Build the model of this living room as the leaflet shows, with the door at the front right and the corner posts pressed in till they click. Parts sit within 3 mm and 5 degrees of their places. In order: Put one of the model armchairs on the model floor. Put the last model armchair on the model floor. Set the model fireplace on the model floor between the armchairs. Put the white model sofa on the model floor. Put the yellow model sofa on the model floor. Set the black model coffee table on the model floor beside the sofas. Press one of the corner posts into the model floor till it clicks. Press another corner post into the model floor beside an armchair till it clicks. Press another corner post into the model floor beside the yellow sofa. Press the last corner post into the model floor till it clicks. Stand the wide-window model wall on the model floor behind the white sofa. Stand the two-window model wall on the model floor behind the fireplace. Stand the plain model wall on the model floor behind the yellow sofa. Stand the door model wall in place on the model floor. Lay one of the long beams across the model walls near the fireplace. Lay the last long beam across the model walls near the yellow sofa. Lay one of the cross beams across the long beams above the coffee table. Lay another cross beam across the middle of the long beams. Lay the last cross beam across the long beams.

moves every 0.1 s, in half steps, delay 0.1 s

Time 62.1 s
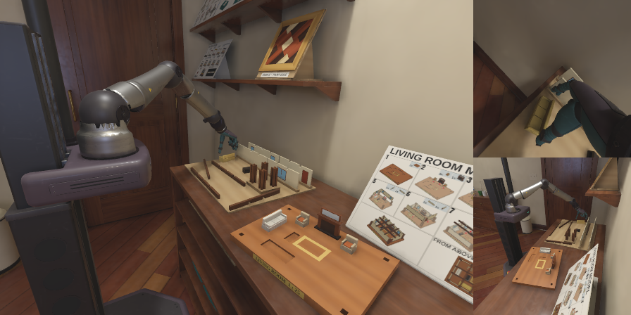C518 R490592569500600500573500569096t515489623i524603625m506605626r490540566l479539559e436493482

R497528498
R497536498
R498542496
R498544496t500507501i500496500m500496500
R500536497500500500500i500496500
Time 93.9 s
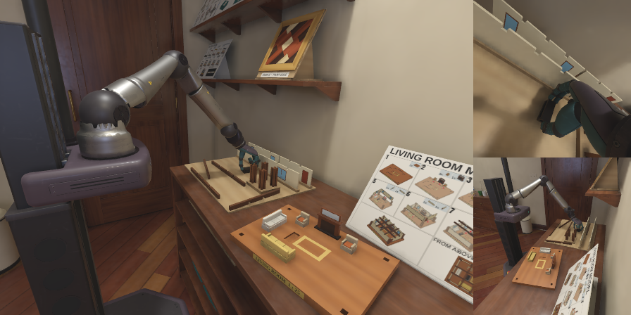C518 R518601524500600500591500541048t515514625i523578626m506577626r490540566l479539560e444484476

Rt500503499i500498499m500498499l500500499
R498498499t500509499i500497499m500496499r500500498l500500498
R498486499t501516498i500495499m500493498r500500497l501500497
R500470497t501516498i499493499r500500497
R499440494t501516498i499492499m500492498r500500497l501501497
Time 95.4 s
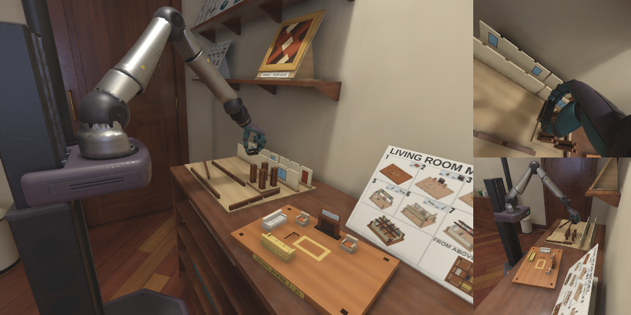C518 R522570502501600500589499545045t515515625i524576625m507576625r490541557l479541552e447455452

R525504355500492500500r500502499
R524510353500490500500
R524512353500492503500
R525512355500490503500
R525510355500492500500
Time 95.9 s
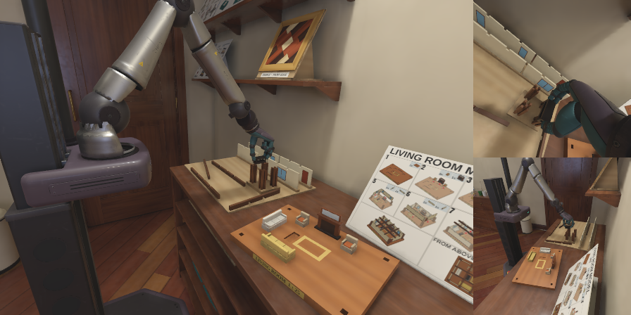C518 R527571474501600500587500550045t515515625i524576625m507576625r490543556l478542551e459449431

R527510353500492500500
R525512355500492500500
R527514353500492500500
R525514352500492500500
R525512352501492498500
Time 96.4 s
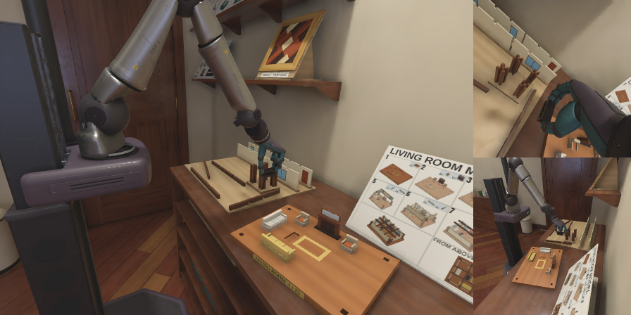C518 R533574446500600500583500555045t515515625i524576625m507576625r490543556l478542551e470449401

R525512352503492500500
R527514353503492500500
R527516356501492498500e466602288
R526522360501494498500e457612311
R525530367501494498500e453618336
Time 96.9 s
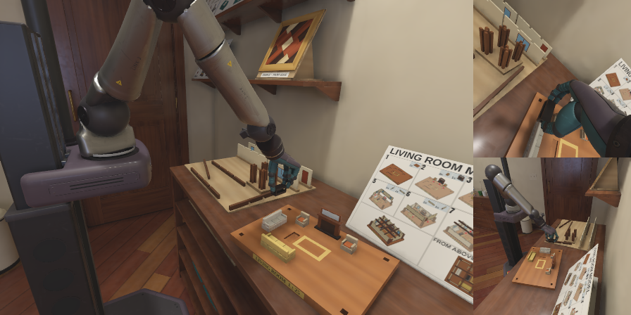C518 R538578418500600500580500560045t515515625i524576625m507576625r490543556l478542551e470462361

R521544379500494500500e459620368
R517558394500494500500e466616397
R512568420e482600430
R506570447
R502556471
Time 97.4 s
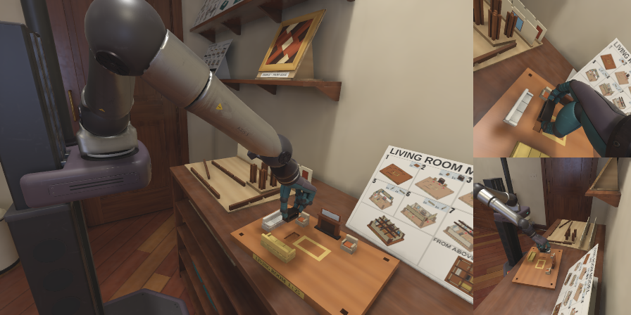C518 R542585396500600500577500563045t515515625i524576625m507576625r490543556l478542551e463485335

R500542487
R499524494
R498512499
hold
hold
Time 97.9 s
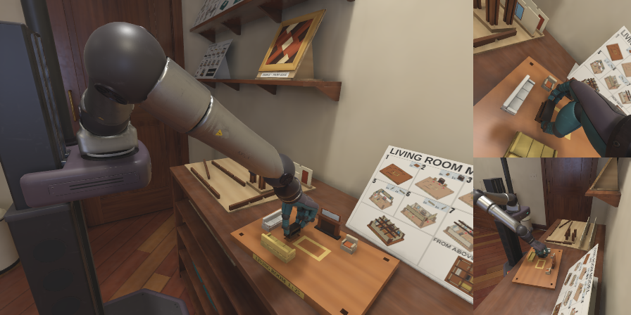C518 R543595391500600500577500564045t515515625i524576625m507576625r490543556l478542551e463492332

hold
hold
hold
R498498503
R496498505
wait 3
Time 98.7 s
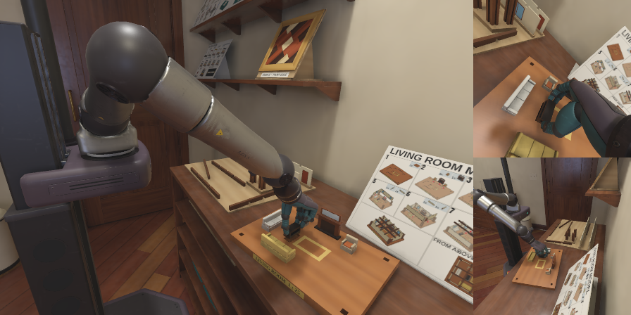C518 R543595391500600500577500564045t515515625i524576625m507576625r490543556l478542551e464492333

hold
Rt502516497
hold
hold
R500500500498500499500
R502502501
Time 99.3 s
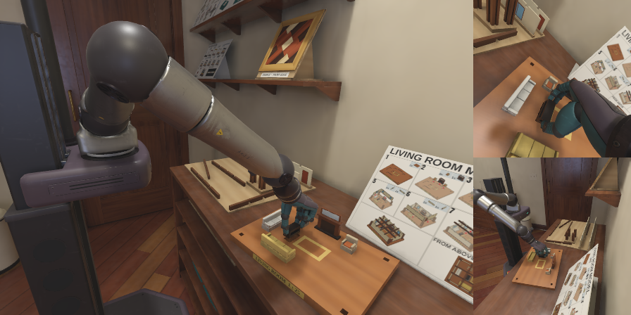C518 R543595391500600500577500564045t516516624i524576625m507576625r490543556l478542551e464491333

R502508501498498499500
R500514500
R499518502
R497518500498500499500
hold
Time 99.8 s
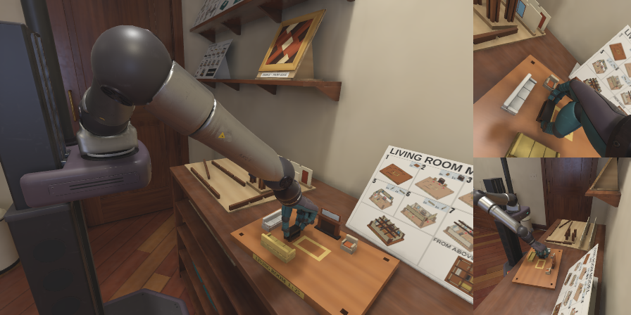C518 R544598391500600500576500564045t516516624i524576625m507576625r490543556l478542551e465493333

R497506500
hold
hold
hold
R499500502t500511499i500494500m500494499
Rt500504500i500498500m500498500
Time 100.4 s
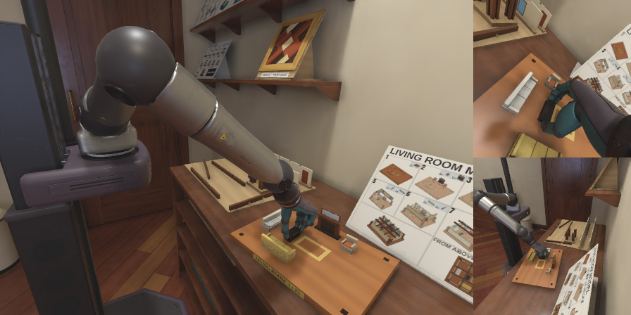C518 R544599391501600499577500564045t516516624i524576625m507576625r490543556l478542551e466493334

Rt500499500i500501500m500501500
R497498500t500497500i500503500m500503500
R497486500t500496500i500505500m500505500
R498470503t500501500i500495500m499500500r500497510l501497509
R498442516i500494500m500499500
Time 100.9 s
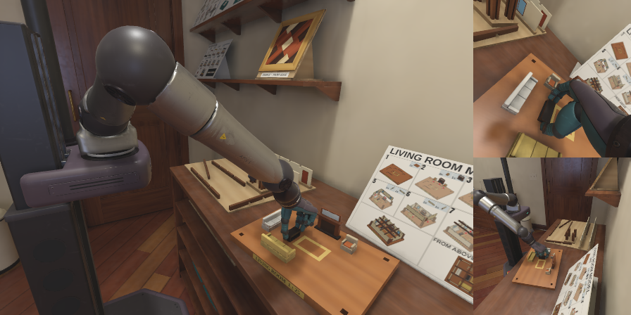C518 R544598391501600499577500564053t515512624i524579626m507580625r490543556l478542551e466492334

R494420536500502500500t500501500m500499500
R494414566500504500500t500504500m500498500
R491422595500506500500t500510499i500496499m500495499r500500499l500501499
R489440618500506500500t500505500i500497500m500495500r500500501l500501500
R487454633500508500500t500505500i500498500m500495500r500500501
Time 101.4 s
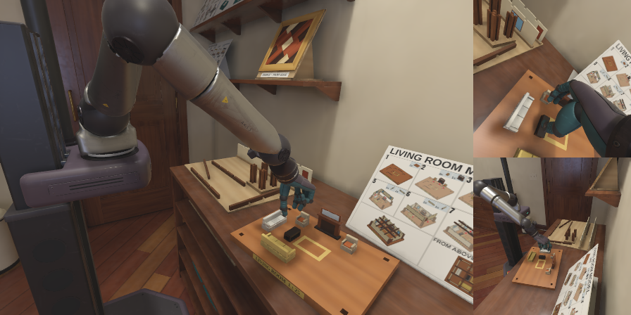C518 R543586399501600499578500563042t515517624i524572626m506576625r490540565l479539559e466479341

R486466641502508501500t499500500m500499500l500500501
R486474647500508500500t500506499i500497499m500498499r500500499l500500499
R487480650501508498500t500503500i500500499m500498500r500501500l500499500
R487482650501510498500t500504500i500498500m500498500r500500499
R485482651501510498500t500508499i499497500m500495500r500500497l501500498
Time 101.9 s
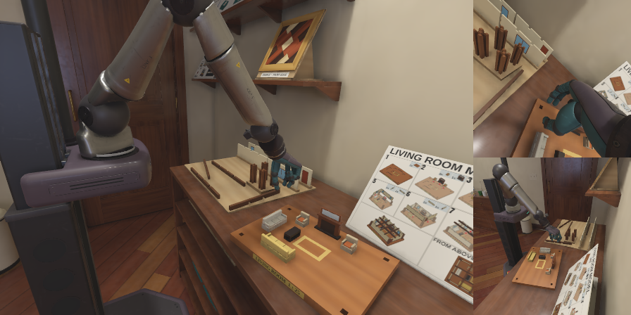C518 R541580427500600499581501559031t515524624i524568625m506571625r490540565l478539559e475459375

R487482653501508498500t500502500i500499500m500499500r500499500l501500500
R487484653501508498500t500497500i500502500m500501500r500500501
R487486653500508500500t500495501
R485488651500508500500
R485488648500508500500i500501500
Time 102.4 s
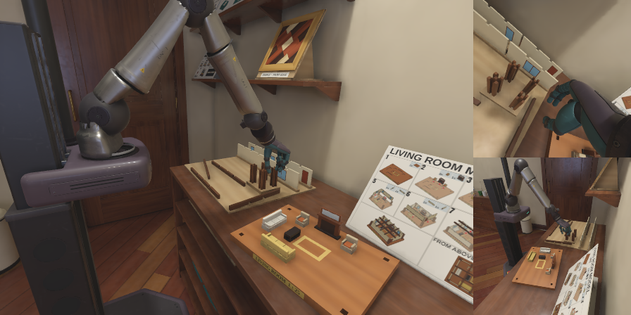C518 R538577459500600500585500553031t515524624i524569625m506570625r490540566l479539559e473453412

R486490644501508498500
R487492637501508498500
R489494621
R489498601500506500500
R492504568
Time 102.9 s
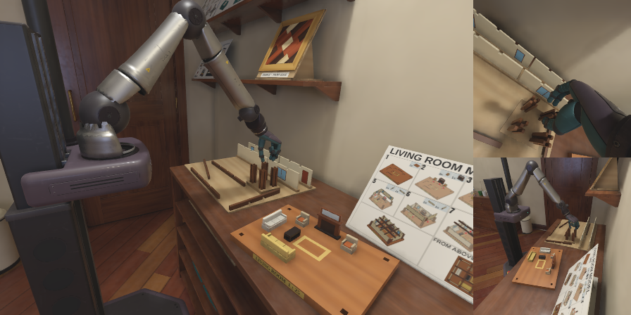C518 R536575484500600500587500549032t515523624i524570625m506570625r490540566l479539559e465456437

R495510539
R498510516
R498506506
hold
hold
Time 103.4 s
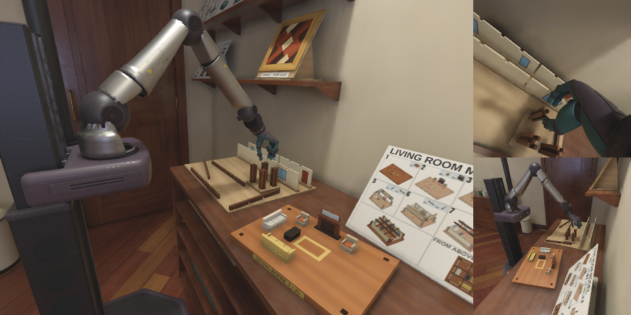C518 R535577494500600500588500547032t515523624i524570625m506570625r490540566l479539559e463459445

hold
R500500497
hold
R501500496
R502500494
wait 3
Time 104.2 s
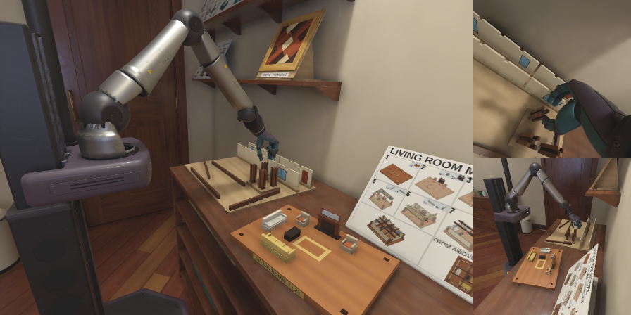C518 R535577493500600500588500547032t515523624i524570625m506570625r490540566l479539559e463460445

R498508496
R498520496
R497534498
R497540498501500498500t500506500i500496500m500496500
R497538498
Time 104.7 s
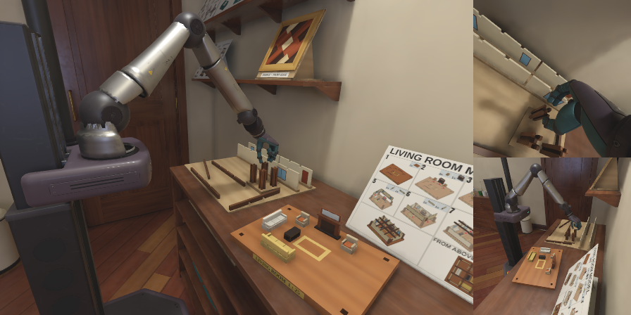C518 R535581493500600500588500547031t515523624i524570625m506570625r490540566l479539559e463461447

R497530498i500496500m500496500
R500518497t500505500i500496500m500496500
Ri500496500m500496500
Rt500504500i500496500m500496500
Rt500502499i500499500m500499500
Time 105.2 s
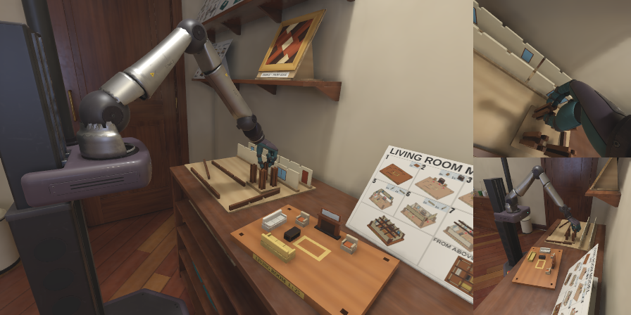C518 R535586493500600500588499547019t515530625i524564625m506565625r490540566l479539559e464465450

Rt500508497i499498499m500498499r500500499l500500499
R500498497t501514496i499496499m500496498r500500497l500500497
R500488497t501515495i499494498m500494497
R500472497t501514496r500500497l501500497
R500442497i499493498m499493497r500500497l501501497
R499416494
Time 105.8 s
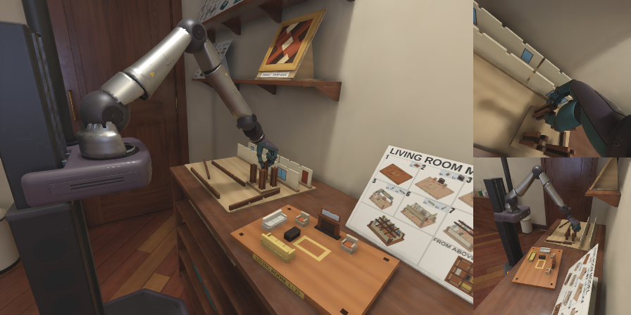C518 R535585493500600500588499547017t515532624i523564625m507564625r490540563l479539557e464464449

R501394488500502500500r500500497l500500498e481442440
R506384482500506500500m500493498l500500498e479438433
R514382466500510500500t501513496r500501497l500500498e478442431
R524388450500516500500e475448435
R534404428500522500500e479458443
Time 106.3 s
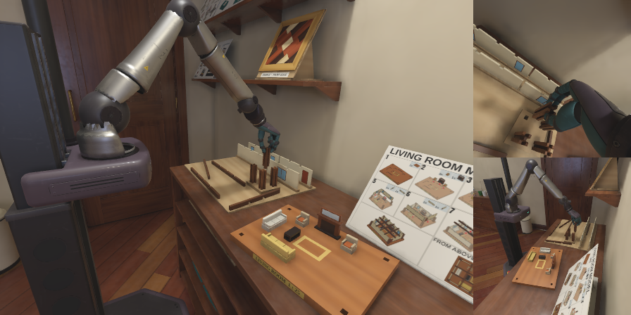C518 R536566491501600501589499545017t515532624i523564625m506564625r490540558l479540553e460453439

R545426408500530500500r499501499l500501499e483468454
R551456390499536502500
R557482379499540502500
R560500375500542500500r500501499l500501499
R562512373500542500500
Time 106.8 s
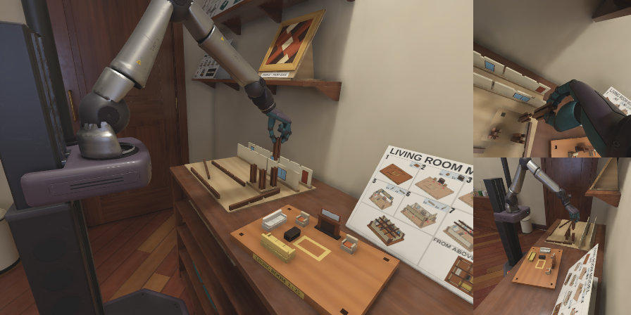C518 R545552474500600500596500526017t515532624i523564625m506564625r490541557l478541552e457447430

R561518370500544500500
R563520369500544500500
R561522370498544499500
R561522370498542499500
R563522371498542499500
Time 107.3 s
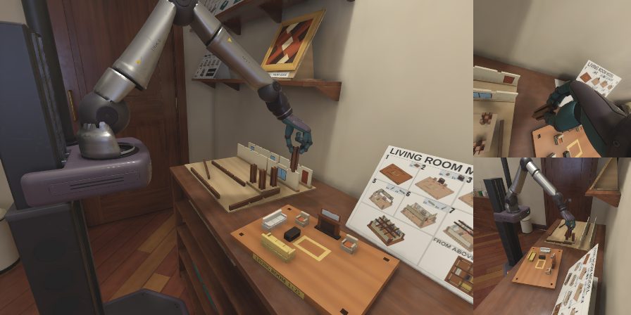C518 R556555452500600500600500500017t515532624i523564625m506564625r490542556l478541551e462450429

R561522370500542500500
R561522370500544500500
R561522370500544500500
R561522370498544499500
R561522370498542499500
